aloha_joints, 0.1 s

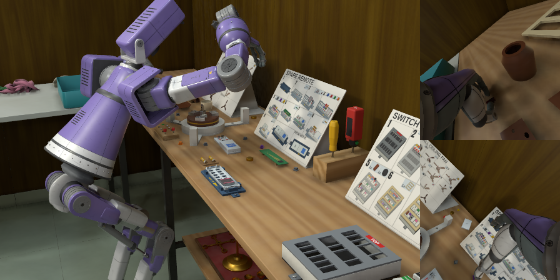R joints 150 58 -72 110 -94 99 -129, 497 -226 309, 0 0 -100, 100 0 0, 96, tips 15 -12 123, 21 106 124, 4 106 125, -13 107 122. L joints 115 74 -89 64 56 -66 70, 528 655 3, 0 0 -100, -34 -94 0, 7, tips 18 -31 107, 18 -63 108, 6 -43 75, -10 -40 66. Torso joints 292. Base. Camera -764 -1706 696, 55 76 -34, 80 -59 -3
[2.011, 1.284, -1.549, 1.111, 0.981, -1.146, 1.226, 0.07, 0.018, -0.031, 0.107, 0.018, -0.063, 0.108, 0.006, -0.043, 0.075, -0.010, -0.040, 0.066, 2.614, 1.010, -1.257, 1.916, -1.633, 1.734, -2.258, 1.00, 0.015, -0.012, 0.123, 0.021, 0.106, 0.124, 0.004, 0.106, 0.125, -0.013, 0.107, 0.122, 0.292, 0.000, 0.000, 0.000]

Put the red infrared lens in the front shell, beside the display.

[2.005, 1.282, -1.550, 1.108, 0.980, -1.139, 1.230, 0.07, 0.017, -0.031, 0.106, 0.018, -0.063, 0.108, 0.006, -0.043, 0.075, -0.010, -0.040, 0.066, 2.614, 1.010, -1.257, 1.916, -1.633, 1.734, -2.258, 1.00, 0.015, -0.012, 0.123, 0.021, 0.106, 0.124, 0.004, 0.106, 0.125, -0.013, 0.107, 0.122, 0.292, 0.000, 0.000, 0.000]
